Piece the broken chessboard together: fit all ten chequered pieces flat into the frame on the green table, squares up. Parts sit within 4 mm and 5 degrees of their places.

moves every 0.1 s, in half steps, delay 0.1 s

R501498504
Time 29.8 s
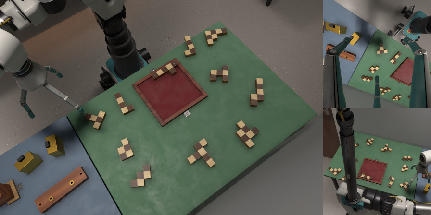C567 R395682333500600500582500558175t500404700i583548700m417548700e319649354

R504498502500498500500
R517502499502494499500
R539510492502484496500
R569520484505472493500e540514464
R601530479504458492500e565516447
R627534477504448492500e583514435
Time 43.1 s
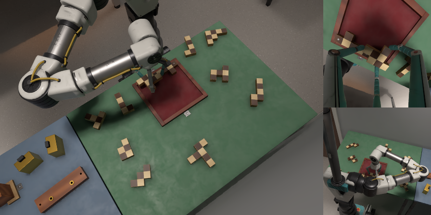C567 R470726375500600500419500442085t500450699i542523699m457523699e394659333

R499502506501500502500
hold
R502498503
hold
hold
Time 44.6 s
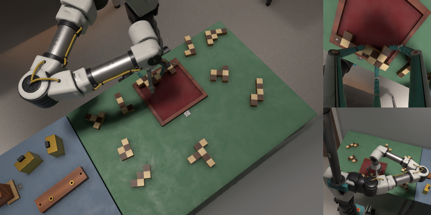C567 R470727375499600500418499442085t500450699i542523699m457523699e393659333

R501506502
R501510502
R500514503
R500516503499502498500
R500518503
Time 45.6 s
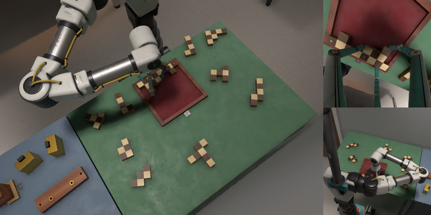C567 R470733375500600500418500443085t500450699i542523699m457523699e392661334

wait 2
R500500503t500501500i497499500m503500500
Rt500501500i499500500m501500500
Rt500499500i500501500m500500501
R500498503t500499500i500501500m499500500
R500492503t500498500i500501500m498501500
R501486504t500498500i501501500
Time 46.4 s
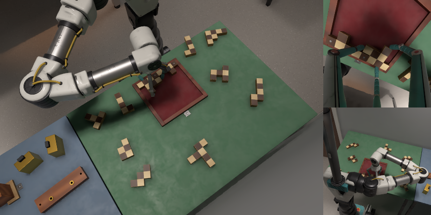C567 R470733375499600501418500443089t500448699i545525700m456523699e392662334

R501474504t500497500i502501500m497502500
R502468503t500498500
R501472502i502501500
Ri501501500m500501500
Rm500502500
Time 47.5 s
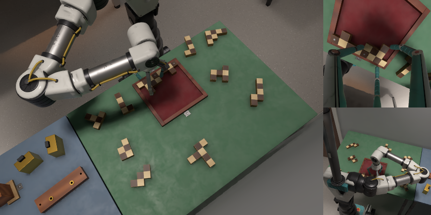C567 R468728374499600500418500443088t500450700i544525700m457525699e389659335

R388494425500514500500t500512500i489494500m510494500
R377496418497514500500t500501500i499499500m501499500
R380496421497514500500t500511498i486492497m514492497
R392498430497514500500t500503500i498499500m502499500
R417502446t500504501i497499501m503498501
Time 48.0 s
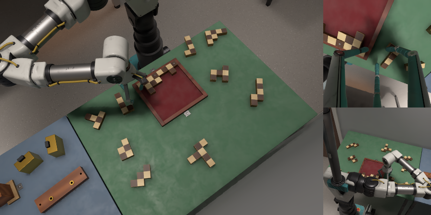C567 R448727359500600500413500451057t500465699i530517699m470517699e360652353

R443506463498508501500t500513497i484491496m516491496
R468508479t500501500i499500500m501500500
R485508491
hold
R500502503500500500500
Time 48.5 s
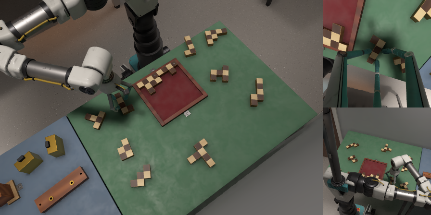C567 R436728352500600500411500455044t500471699i524514699m476514699e349648365

hold
hold
hold
R500508500
R499520498
R499530498
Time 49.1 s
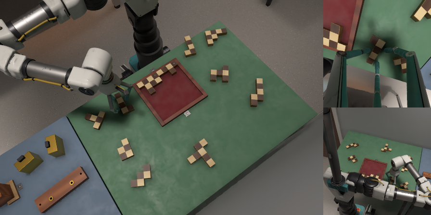C567 R436729352500600500411500455049t500469700i527516699m473516699e349648365

R500532500
R501528502
R501520502
R501512502
hold
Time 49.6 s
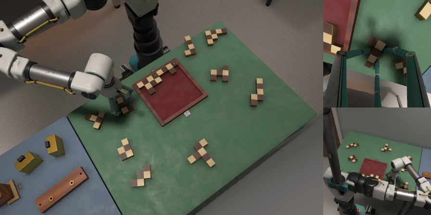C567 R436735351500600500411500455049t500469700i527516699m473516699e349649365

hold
hold
hold
Rt500509500i491494500m510494500
hold
hold
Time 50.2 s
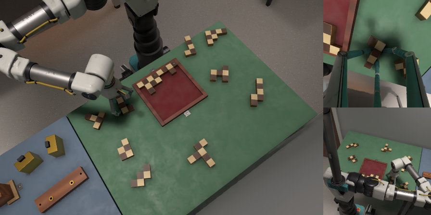C567 R436735351500600500411500455038t500474700i522513699m479513699e349649364

Rt500504500i496498500m503497500
Rt500505499i495496500m504496500
Rt500507499i494495500m504494500
Rt500508498i495494499m504493499
Rt500510497i496493498
Rt500511496i498493497m503492497
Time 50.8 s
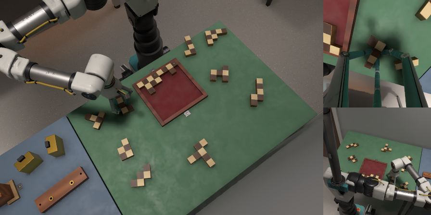C567 R436735351500600500411500455029t500476700i516511700m483511700e349649364

hold
hold
hold
hold
R501484504
R501470504
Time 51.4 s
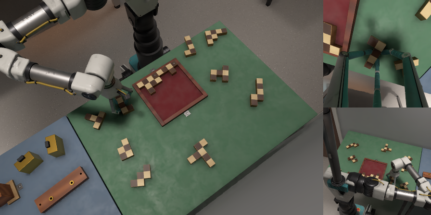C567 R436735351500600500411500455028t500477699i516510699m483510699e349649364

R501448502
R501438502
R501446502
R501466504501500502500
hold
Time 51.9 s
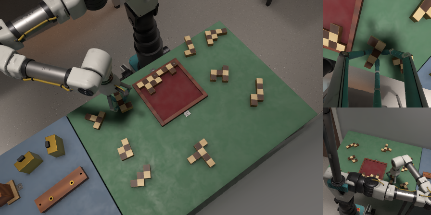C567 R436727351500600500411500455028t500477699i516510699m483510699e349648365

hold
hold
hold
R521496504500488500500
R545496505500472500500
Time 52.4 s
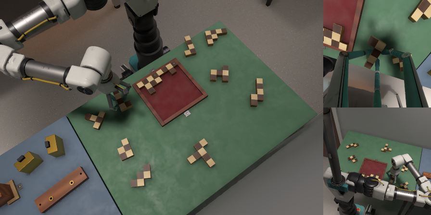C567 R436726351500600500411500455028t500477699i516510699m483510699e349648365

R580496508500450500500
R609498509500432500500e596530405
R634498512500418500500e624530390
R650496512500408500500
R659496515500402500500
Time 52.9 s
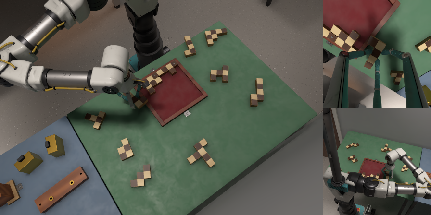C567 R453726352500600501434500425028t500477699i516510699m483510699e363653350

R663496517500398500500
R663498517499398498500
R662498518499398498500
R662498518499398498500
R659498518499400498500e666506472
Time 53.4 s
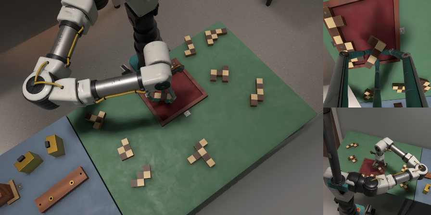C567 R485726354499600501497501400028t500477699i516510699m483510699e397658332

R649498515500406500500e652502483
R631498514499418498500e629498493
R600502511500438497500e593500498
R569506510500456497500
R538508506
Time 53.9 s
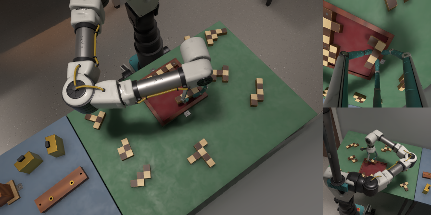C567 R511726356499600500551501414028t500477699i516510699m483510699e427659328

R518506504
R505504503
hold
hold
hold
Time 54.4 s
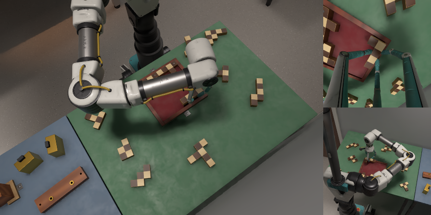C567 R514728357499600501557501418028t500477699i516510699m483510699e431659328

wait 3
R501500502
hold
R500504503
R500506503
R500508503
R500512503
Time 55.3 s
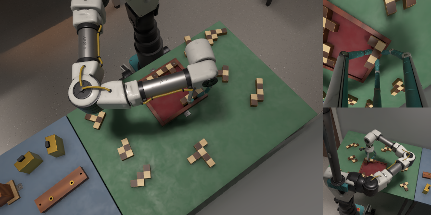C567 R514729357500600501557501418028t500477699i516510699m483510699e431660328

R500514503
R500518503
R501518502
R504516502500498500500
R504512502
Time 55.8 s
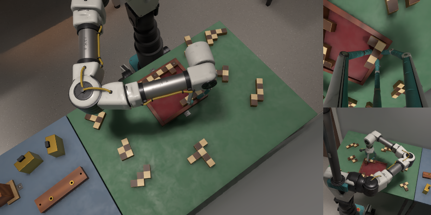C567 R514732357499600501557501418028t500477699i516510699m483510699e431661328

R504508502
hold
hold
Rt500502501i503499501m499500501
Rt500504501i504499501m498500501
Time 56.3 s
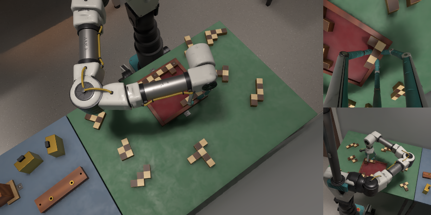C567 R515733357499600501558501418028t500476699i516510699m483510699e431662328

Rt500506500i506499501
Rt500508499i506498501m498499501
Rt500507499i504498501
R501502502t500502499i500499500m499500500
Rt500499500i499500500
Rt500498500i500501500
R501500502t500498500i501501500m498501500
R501494502t500498500i502502500m497502500
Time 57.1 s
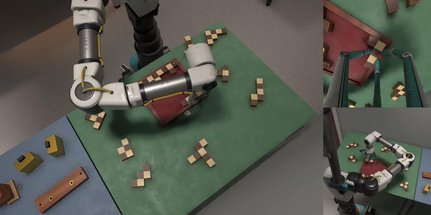C567 R515733357500600501558501418032t500474701i518511700m482511700e431662328

R501488502t500495499i506504500m493504500
R500476503t500492499i512507500m488507500
R501466507t500489499i513507500m487507500
R504462522498494501500t500488499i513507500m487507500
R512466541498486501500i508504500m492504500
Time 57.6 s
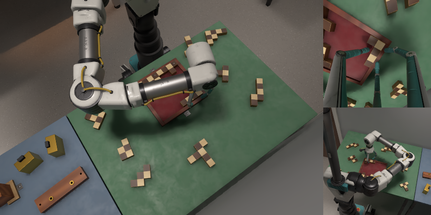C567 R515731357500600501558501418057t500464700i530518699m470518699e431661328

R521476572498474501500
R529486602500462500500
R536494627500454500500
R539496640500448500500
R542498648500446500500
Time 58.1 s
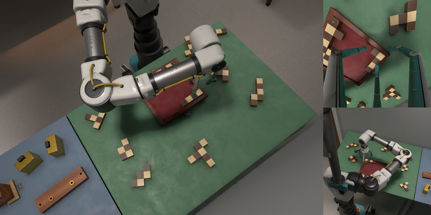C567 R519727370499600500571500430074t500456699i537522699m463521699e442660329

R542498650500444500500
R543498652500444500500t500501500
R541498653502444499500
R541498653502444499500
R541500653502444499500
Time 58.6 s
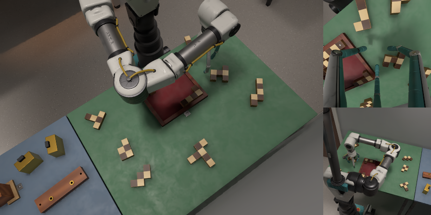C567 R528727399499600499592500461073t500457699i537522699m463521699e466661337

R543500652500444500500
R542498650500444500500
R539498640500448500500
R534500624502454499500
R526504594502466499500
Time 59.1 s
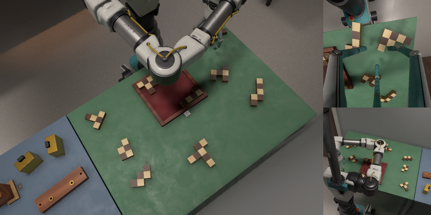C567 R536727428499600499600501497073t500457699i537522699m463521699e490661353

R518508565502476499500
R508510537
R504510518
hold
hold
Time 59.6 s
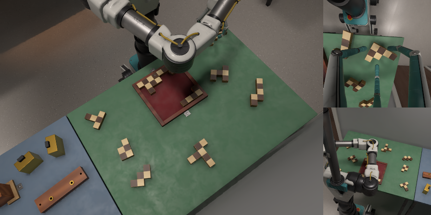C567 R540728441500600500599500514073t500457699i537522699m463521699e499661362

R500500503
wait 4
R498500501
hold
hold
R498504501
R497508500
R496512498500498500500
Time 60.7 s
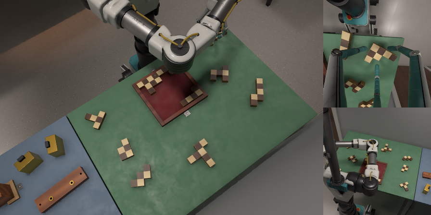C567 R539729441500600500599500514073t500457699i537522699m463521699e499661362

R496514498
R497522500
R498526501
R500528500
R500522500
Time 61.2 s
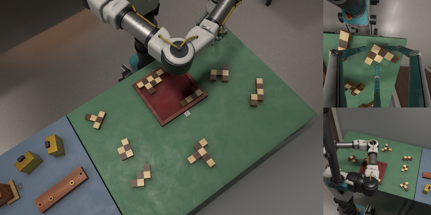C567 R539733440500600500599500515073t500457699i537522699m463521699e498663362

hold
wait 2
R500500503
hold
hold
Rt500512500i492495500m512493500
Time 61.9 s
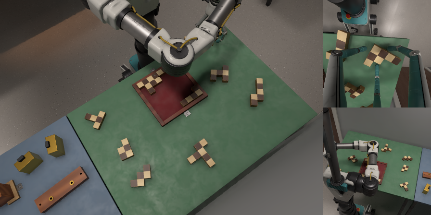C567 R539736440500600500599500515073t500457699i537522699m463521699e497665361

hold
hold
Ri495498500m507497500
Ri492497499m510496499
Rt500502500i489497499m514495498
Rt500503500i486496498m516494497
Ri484496498m518494496
Rt500504500i481496496m520494494
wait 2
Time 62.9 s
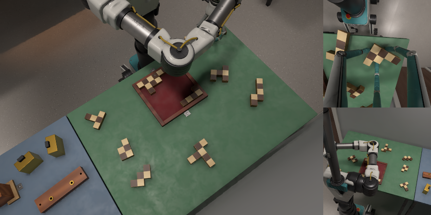C567 R539736440500600500599500515053t500468700i532517700m473515700e497665361

R500486503
R500470503
R501448502
R500438503
R500448503
R500468503
